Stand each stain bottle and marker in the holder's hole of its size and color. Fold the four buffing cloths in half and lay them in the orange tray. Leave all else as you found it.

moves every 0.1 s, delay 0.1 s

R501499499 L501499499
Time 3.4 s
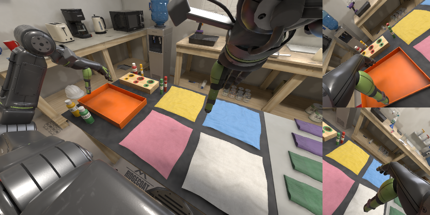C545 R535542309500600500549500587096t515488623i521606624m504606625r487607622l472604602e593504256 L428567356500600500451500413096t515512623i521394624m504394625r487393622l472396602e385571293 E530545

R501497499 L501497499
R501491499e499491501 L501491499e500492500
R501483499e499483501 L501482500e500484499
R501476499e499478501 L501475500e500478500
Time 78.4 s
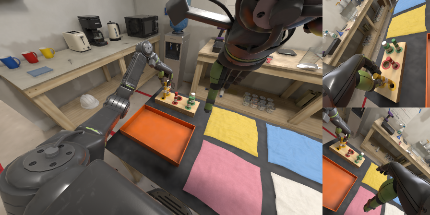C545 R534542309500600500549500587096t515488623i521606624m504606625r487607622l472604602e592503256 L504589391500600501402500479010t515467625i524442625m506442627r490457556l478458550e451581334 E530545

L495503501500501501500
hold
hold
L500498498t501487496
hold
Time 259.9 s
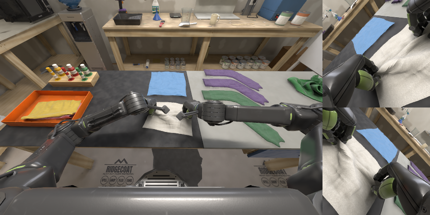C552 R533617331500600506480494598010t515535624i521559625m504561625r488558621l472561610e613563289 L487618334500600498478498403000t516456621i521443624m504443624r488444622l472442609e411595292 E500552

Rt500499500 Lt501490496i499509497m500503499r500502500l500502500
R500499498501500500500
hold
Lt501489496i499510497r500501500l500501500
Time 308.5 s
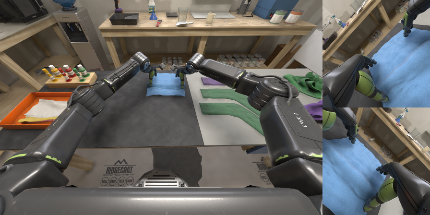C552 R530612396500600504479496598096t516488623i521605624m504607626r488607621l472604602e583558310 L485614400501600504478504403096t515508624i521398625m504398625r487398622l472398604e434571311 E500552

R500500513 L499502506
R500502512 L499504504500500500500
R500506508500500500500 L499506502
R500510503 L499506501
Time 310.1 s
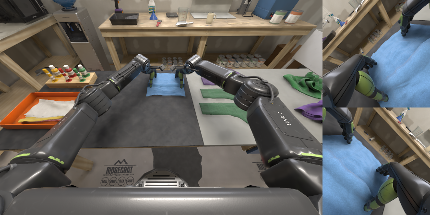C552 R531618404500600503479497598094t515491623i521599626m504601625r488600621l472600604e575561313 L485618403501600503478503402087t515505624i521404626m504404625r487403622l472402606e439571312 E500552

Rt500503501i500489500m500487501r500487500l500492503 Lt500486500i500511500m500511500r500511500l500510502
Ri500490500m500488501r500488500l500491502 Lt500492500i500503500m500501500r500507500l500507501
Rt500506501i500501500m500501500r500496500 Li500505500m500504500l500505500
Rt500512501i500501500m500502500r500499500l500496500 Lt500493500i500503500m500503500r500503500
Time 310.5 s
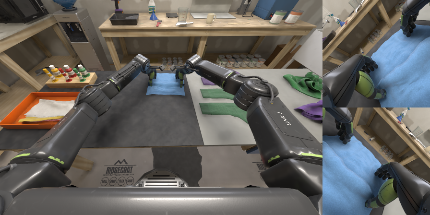C552 R531618404500600503479497598073t515496624i521584626m504585626r488584621l472589609e575561313 L484618404501600503478503402063t515495624i521416625m504417625r487417622l473415609e439571313 E500552

Rt500511500i500497499m500496499r500499500l500496500
Rt500501500i500496500m500495500
Ri500496500m500495500r500498500 Lt500496500i500501500r500506500l500506500
Rt501506500m501500500r500495500l500496500 Lt500491500i500504500m500502500
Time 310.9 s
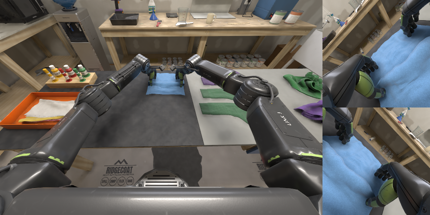C552 R531618404500600503479497598067t514500624i521582625m504583625r488582621l473583609e575561313 L484618404501600503478503403058t515493624i521419625m504419625r487419622l473417609e439571313 E500552

Rt501511501i500496500m500499500 Lt500496500i500501500m500501500r500503500l500504500
Rt500512500i500499500m500499500r500501500l500501500 Lt500491500i500503500m500502500r500502500l500502500
Rt500504501i500499500r500497500l500497500 Lt500496500i500498500m500499500r500495500l500496500
Rt501508501i500497500m500498500 Lt500495500
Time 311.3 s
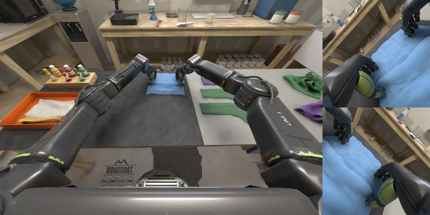C552 R531618404500600503479497598063t515502624i521579626m504581625r488579621l472581609e575561313 L485618404501600503478503403053t515490624i521422625m504421625r487424622l473422609e439571313 E500552

Rt501505501i500498500m500499500r500495500l500495500 Ll500496500
Rt501510500i500496499m500498499l500498500 Lt500495500l500498500
Rt501513500i500496499m500498499 Lt500494500
Rm500498500
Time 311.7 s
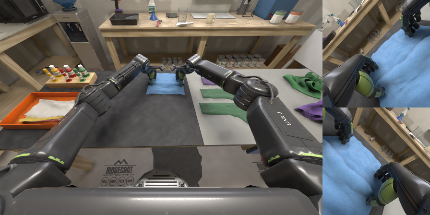C552 R531618404500600503479497598061t515502625i521577625m504580625r488575621l472577609e575561313 L485618404501600503478503403055t515490624i521420625m504420625r487419622l472418609e439571313 E500552

Rt500501500i500500501m500500501r500503500l500503500 Lt501494500
Rt500505500i500498500m500498500r500497500l500497500
Rt500502500i500501500m500500501r500503500l500502500 Lt501494500
Rt500508500i500498500m500499500r500496500l500496500
Rt501513500i500497500m500498500 Lt501493500
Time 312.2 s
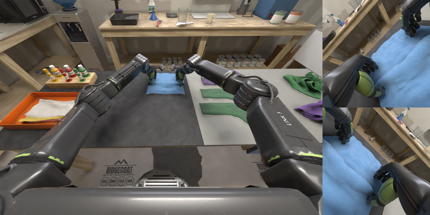C552 R531618404500600503479497598055t515506624i521574625m504578625r488575622l472577609e575561313 L484618404501600503478503403053t515488624i521420625m504420625r487419622l472417609e440571313 E500552

hold
Rt500508500i500508500m500503500r500508500l500508500
Rt500507499
Lt500496500
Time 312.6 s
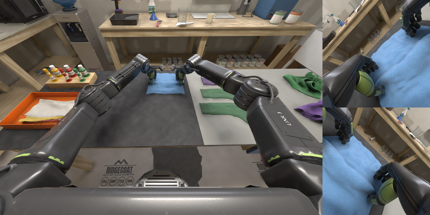C552 R531618404500600503479497598052t515510625i521575625m504578625r488576622l472578609e575561314 L484618404501600503478503403051t515486624i521420625m504420625r487419622l472417609e440571313 E500552

Rt500507499
Rt501507500
Rt501508500
Lt500496500
Rt501508500
Lt500497500
Rt501508500
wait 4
R500501500500500500500t500507500 L500501499500500500500
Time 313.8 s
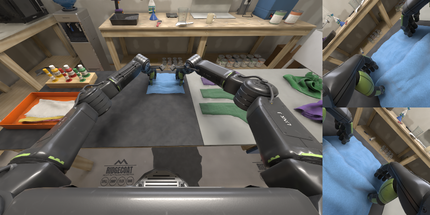C552 R531618404500600503479497598052t515514624i521580625m504580625r488580621l472582609e575561314 L484618404501600503478503403051t515486625i521420625m504420625r487419622l472417609e440571313 E500552

R500501500499500500500 L500501500498500500500t500498500
R499500501497500500500t500506500 L499500500497499500500
R499500501496500500500 L499500500496499500500
R499500501496500500500 L500499500496500500500
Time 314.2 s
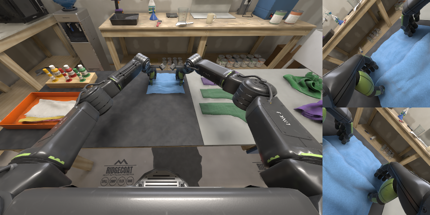C552 R531618404500600499479501598048t515517625i521580625m504579625r488580621l472582609e572561314 L484618404501600499479499402051t515486625i521420625m504420625r487419622l472417609e442569313 E500552

R500500499496500500500t500497500 L499499499496500500500t500500499
R500500498496500500500t500495500m500503501 L500500499496500500500t500502499
R499500498t500495500 Lt500502500
Rt500497500
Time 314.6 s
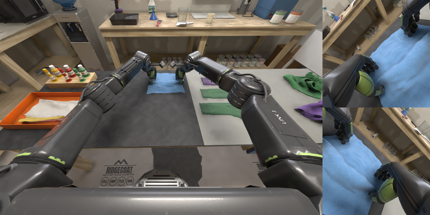C552 R531618404500600494479506598048t515517625i521580625m504579625r488580621l472582609e569560315 L485618404501600494478494403050t515485624i521420625m504420625r487419622l472417609e446566314 E500552

R499501498499500500500t500498500m500503501 L499501498499500500500
hold
Lm501499501
Rt500506500i500494500m500496501r500494500l500494500 Lt500494500i500505500m500505501r500506500l500507500
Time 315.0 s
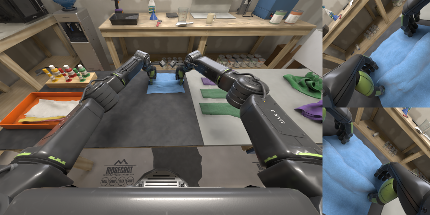C552 R531618404500600493479507598051t515514625i521581625m504579625r488580621l472582609e568560315 L485618404501600493478493403051t515486624i521420625m504420625r487419622l472417609e448566314 E500552

Rt500512500i500488500m500489501r500488500l500488500 L499501497t500488500i500512500m500511501r500512500l500513500
R500501497t500512500i500488500m500488500r500488500l500488500 L499501496t500488500i500512500m500512500r500512500
R501502495t500503499i500499500m500498499r500496500l500496500 L498502494t500497499i500501500m500502499r500505500l500503500
R501502493t501511497i500495499m500495498r500496500l500496500 L498502493t501489498i500504499m500504499r500504500l500503500
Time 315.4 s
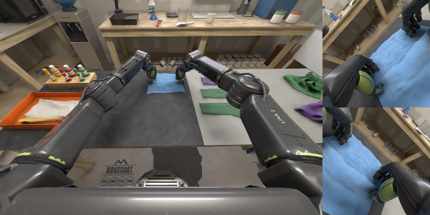C552 R531618404500600493479506598034t515523625i521570625m504574626r488570622l472572609e568560314 L485618404501600493478494403034t515477625i521430625m504427626r487429622l472429609e447566314 E500552

R501502492t501518495i500491498m500494498r500497500 L498501492t501482495i500509498m500506498r500504500l500503500
R501501492t501519495i500489498m501492499 L498501492t502481495m500509499
R502501492r500498500l501498500 L498501492i500508498l500503500
R501500493t501506498i500496499m500495499r500497500l501497500 L498500493t501493498i499505499m500505499r500503500l500504500
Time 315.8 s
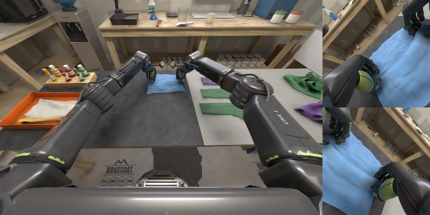C552 R531618402500600493479507598012t516539620i521562624m504569624r488566622l472568609e571560314 L484618401501600493478493403011t516461621i521438624m504432624r487434622l472432609e443568313 E500552

R501500495t500502500m500496500r500496500l500496500 Lt500499501i500503500m500503500r500504500
Rt500499501i500499500 L499499497t499503502i500500501l500503500
Rt499495503i500501501r500497500l500497500 Lt499506503i500499501m500501501r500503500l500503500
Rt499493503i500502501m500499501 Lt499506502m500501501r500503500l500503500
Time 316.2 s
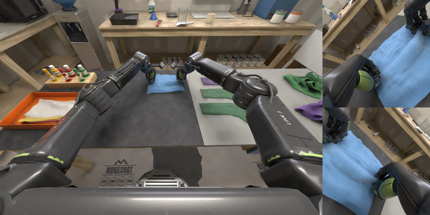C552 R532618401500600493479507598004t516543620i521559623m504565624r488562622l472564609e573560313 L484619400501600493478493403005t516458621i521441624m504436624r487438622l472436609e441569313 E500552

R499500497t499493503i500502501r500498500 Lt499505502i500498501
Rt500494502i500502501l500498500 L499500498t499504502r500502500l501502500
Rr500498500 Lt499510502i500493501m500496501r500493499l501492500
Rt500497501
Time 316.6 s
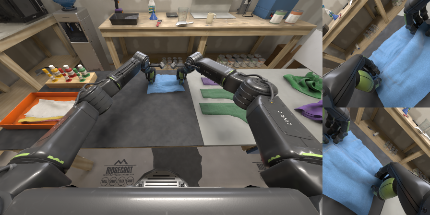C552 R532618400500600493479507598012t515536623i521561624m504565625r488560622l472562609e574560313 L484618400501600493478493403011t515464623i521439625m504436625r487441622l472439609e441569313 E500552

Lm500495501r500493500l500493500
Lt500503500i500496501
Rt500499500i500501500 Li500496501
Rt500498500 Li501495501m500496502
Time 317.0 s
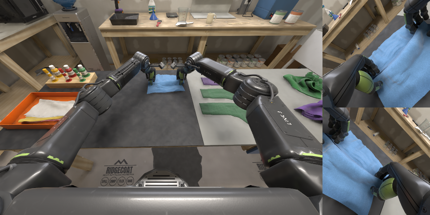C552 R532618401500600493479507598016t515533624i521562625m504565625r488559622l472561609e574560314 L484618400501600493478493403023t515472624i521436625m504434624r487433622l473431609e440569313 E500552

hold
Lm500496502
R500499499500500500500 L500499499i500495501m500495502
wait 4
R500499499501500500500 L500500499501500500500t500502500i500495501m500493501r500497500l500498500
R500499498502500500500t500498501i500502501m500501501r500503500l500502500 L500500499503500500500
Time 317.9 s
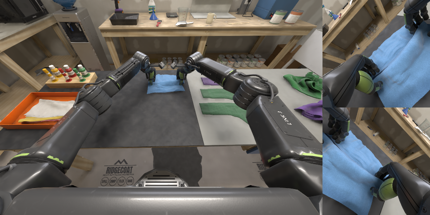C552 R532618401500600493479506598018t515531624i521563625m504565625r488559622l472561609e574560313 L484618400501600493478493403026t515473624i521432625m504433625r487433622l473431609e440569313 E500552

R500499498504500500500t500495501i500504501m500503501r500507500l500507500 L499500499504500500500m500493501r500498500
R500500498506500500500t500494500i500505500m500504500r500510500l500509500 L499501499506500500500
R500500498506500500500t500495500i500504500m500504500l500508500 L500501499507499500500
R499499498506500500500i500504500m500504500 L500500498506499500500m499499500
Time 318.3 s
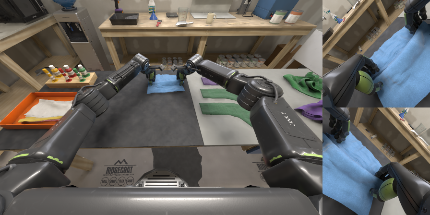C552 R532618401500600501479499598026t515527624i521568625m504568625r488568622l472570609e578561312 L484618400500600501479501402031t514475624i521429626m504428626r487430622l473429609e436572312 E500552

R499499498505500500500i500501500m500501500 L500500498505500500500i500499499
Rt500497500 Lt501500500i500502499m500503499
R500500498501500500500 L500501499502500500500i500503499m500504499
Rt500496501 L500501499501500500500
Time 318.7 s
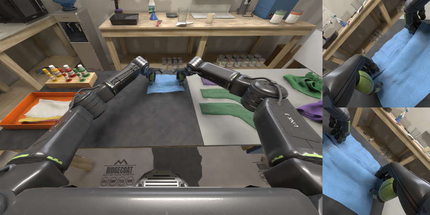C552 R532618400500600506479494598028t515527624i521569625m504569625r488569622l472571609e580561312 L484618400500600506479506402032t514475624i521429625m504428625r487430622l473429609e434574311 E500552

Lm500502500
Li500501500
Rt500488501i500506500m500506500r500507500l500507500 Lt501508500i500493500m500493500r500493500l500492500
R500501498t500473500i500518500m500518500r500517500l500518500 Lt501523500i500481500m500481500r500486500l500481500
R500501497t501457497i500529500m500527500r500528500l500526496 Lt502539498i500470500m500472500r500476501l499476497
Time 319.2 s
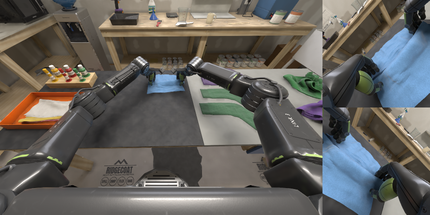C552 R532618400500600506479494598029t515526624i521570625m504570625r488571622l472573609e580561311 L484618400500600506479506402031t515475624i521430625m504430625r487429622l472427609e434574311 E500552

R500501495t502452492i500527500m500526501r500524500l500523493 L501501497t502545495i500472499m500474501r500476501l500479494
R500502494t502459489m500520499r500516499l501513495 Lt503539492m500481500r500481499
R500501494t502478490i500508498m500511499r500510499l500507496 L500502496t502524491r500487498l500493496
R500498494t500500501i500503499 L500500496t501511494l499493496
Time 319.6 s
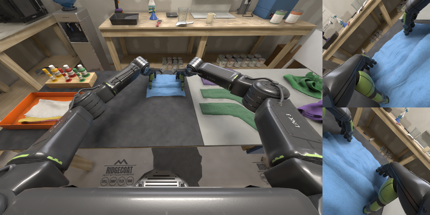C552 R532618399500600506479495598096t516478619i521602625m504601626r488599622l472601604e581561311 L484618400500600506479506402096t517517621i521396625m504398626r487401623l473403606e433574310 E500552

R500498493t500513506r500504500 L500498496t498493503l499494497
R499498493t500515507 L499498496t499486507
R499498493t500511504 L499498497t498486507
R499498493t500508503 L500499497t499491504
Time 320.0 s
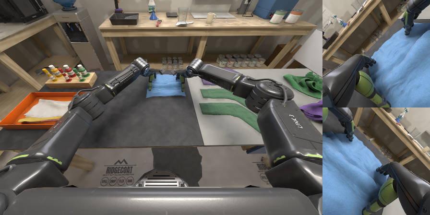C552 R532618397500600506479494598096t516482620i521603625m504606625r488606621l473600604e584561310 L484619399500600506479506402096t516520620i521395624m504395626r487394621l472398603e432575310 E500552

R499499494t499506502 L500500497t499493502
R499500494t499505502 L500500497t499493502
R499500493 L499500497
R500500493 L500500497t500494502
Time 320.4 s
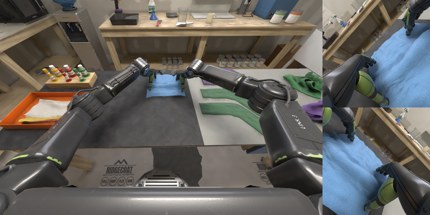C552 R531618395500600506479494598096t514490623i521603625m504606625r488606621l473600604e586561309 L484618398500600506479506402096t515514622i521395624m504395626r487394621l472396603e432575310 E500552

R500501493 L500500497t500494502
R500501493t502497499 L500500497
R500501492t502496499 L499501496
R500501492t502495498 L500501496
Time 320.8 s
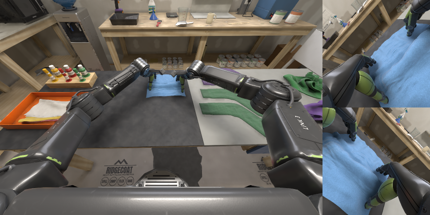C552 R531618392500600506479494598096t514494625i521603625m504606625r488606621l473600604e587561309 L484618397500600506479506402096t514510624i521395624m504395626r487394621l472396603e431575310 E500552

R500501492t502494498 L500501496t501498501
R499501493
R500501493t501495498 L500502496t502501500
R500500493t501496498 L500502496t503502500
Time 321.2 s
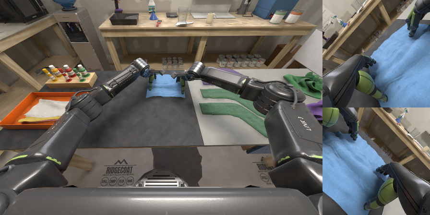C552 R531618390500600506479494598096t515490623i521603625m504606625r488606621l473600604e589561308 L484618396500600506479506402096t513507624i521395624m504395626r487394621l472396603e430576309 E500552

R500500492 L500502496t503504499
R499500493t501498499 L500502495t504505499
R500499493t502500500 L500502495t504506498
R500499493t502501500 L500502496t504507498
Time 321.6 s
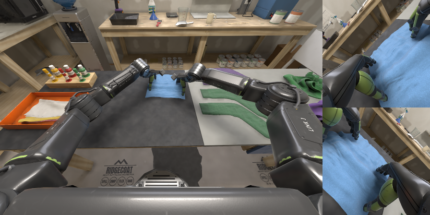C552 R531618387500600506479494598096t516488622i521603625m504606625r488606621l473601604e591561307 L484618395500600506479506402096t514506625i521395624m504395626r487394621l472396603e429576309 E500552

R500499494t502502500 L500501496t504507498
R499499495t503503501 L500501496
R499500496
R499500497 L500501497t501504499
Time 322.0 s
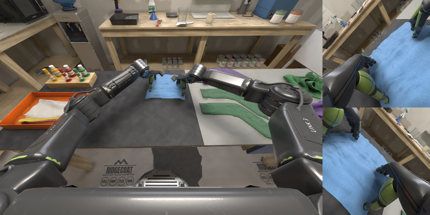C552 R531618385500600506479494598096t518491622i521603625m504606625r488606621l473601604e592561306 L484618394500600506479506402096t516511623i521395624m504395626r487394621l472396603e428576309 E500552

Rt501502500
hold
hold
Rt501501501 Lt500502499
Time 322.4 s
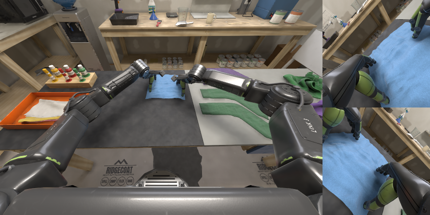C552 R531618384500600506479494598096t518492623i521603625m504606625r488606621l473601604e593561306 L484618394500600506479506402096t516513623i521395624m504395626r487394621l472396603e428577309 E500552

hold
hold
Rt500501500 Lt500501500
Rt500500499 L500500499
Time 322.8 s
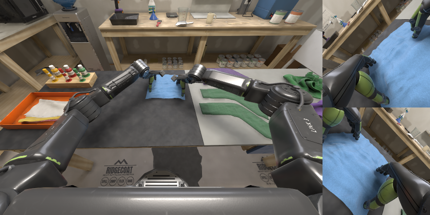C552 R531618384500600506479494598096t518493623i521603625m504606625r488606621l473601604e593561306 L484618394500600506479506402096t516513622i521395624m504395626r487394621l472396603e428577309 E500552

Lt499500500
hold
hold
Lt499500500
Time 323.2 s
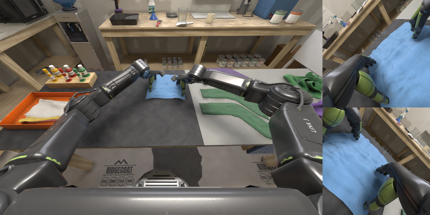C552 R531618384500600506479494598096t517492622i521603625m504606625r488606621l473601604e593561306 L484618394500600506479506402096t516512623i521395624m504395626r487394621l472396603e428577309 E500552

Lt499499500
Lt499498500
hold
Rt499500500 Lt500497500
Lt500496501
Lt500496501
Lt500496501
hold
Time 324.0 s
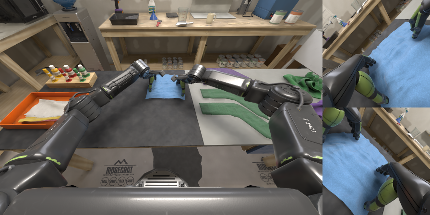C552 R531618384500600506479494598096t517492622i521603625m504606625r488606621l472602604e593561306 L484618394500600506479506402096t515511623i521395624m504395626r487394621l472396603e428577309 E500552

Lt500496501
hold
Rt499501500
hold
Rt498501500
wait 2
R500498500 L500499499
R500496500 L500498499
R500492500t498500501 L500496500
R500489500t499497501 L500493500
R499489503500500500500t500496501 L500492501500500500500
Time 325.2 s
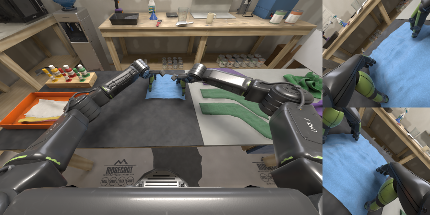C552 R531616384500600506479494598096t515492623i521603625m504606625r488606621l472602603e593560306 L484618394500600506479506402096t515508623i521395624m504395626r487394621l472396603e428576309 E500552

R499491507499500500500 L500491503499500500500t500503500
R498494511 L501494505
R498497514 L502497507t500503500
R498499515 L501499508t500501500
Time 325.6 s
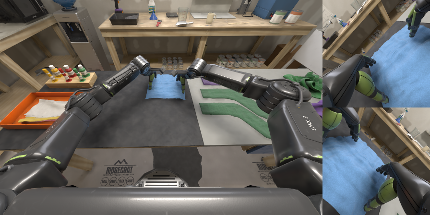C552 R531614388500600505479495598096t515489623i521603625m504606625r488606621l472602603e590559307 L485615396500600505479505402096t515511623i521395624m504395626r487394621l472396603e430574310 E500552

R498498514500500500500 L501498508500500500500
R498498514 L501499507
R498499513500500500500 L502500506499500500500
R498503511 L501503505
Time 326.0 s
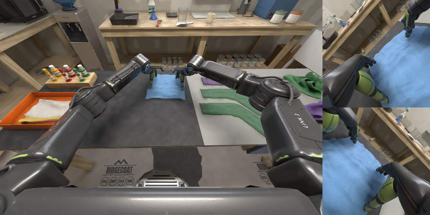C552 R530614396500600504479496598096t515489623i521603625m504606625r488606621l472602603e584559310 L486616400500600504479504402096t515511623i521395624m504395626r487394621l472396603e436572311 E500552

R500506508500500500500 L500505503
R499508504 L500506501
R500508501 L500505499
R500506499 L499503498
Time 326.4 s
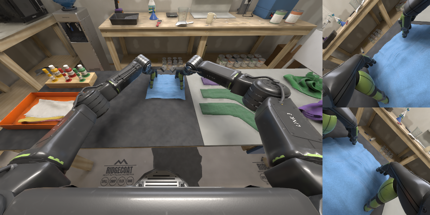C552 R530617398500600504479496598096t515489623i521603625m504606625r488606621l472602603e581560311 L486618401500600503479503402096t515511623i521395624m504395626r487394621l472396603e437572311 E500552

R500504499 L499501498
hold
L499501499
hold
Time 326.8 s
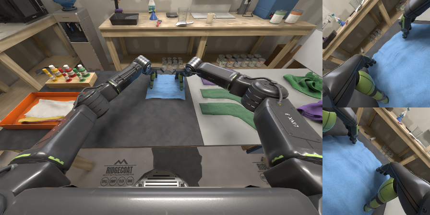C552 R530618398500600504479496598096t515488623i521603625m504606625r488606621l472602603e580561311 L486619401500600503479503402096t515511623i521395624m504395626r487394621l472396603e438573312 E500552

Lt500501500
Rt500505501i500496500m500493500r500494500l500495503 Lt500495501i500507501m500505500r500507500l500504502
Rt500511501i500489500m500487500r500488500l500490505 Lt500489501i500515501m500511500r500513500l501509505
Rt500512501m500487500r500488500l500490505 Lt500485501i500514501m500511500r500513500
Rt500515501i500493499m500487501r500488500l500493503 Lt500485501i500511500m500511500r500513500l500506503
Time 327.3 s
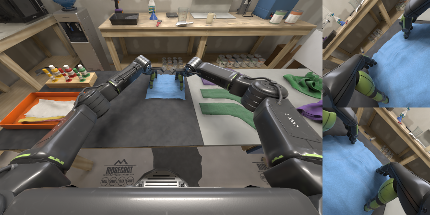C552 R530618398500600503479497598093t515490623i521598627m504599625r488600621l472597606e580561311 L486619401500600503479503402094t515510623i521403626m504400626r487401621l472400605e438573312 E500552

Rt500514500i500493499m500495500r500495500l500496501 Lt500486501i500504500m500510500r500506500l500507503
Rt501502500i500495500m500495500r500495500l500497501 Lt500499501i500503500m500505500r500505500l500507502
Ri500496500m500497500r500496500 Li500502500m500504500l500504501
Rt501507501r500493500l500495500 Lt500492501m500499500r500504500l500505500
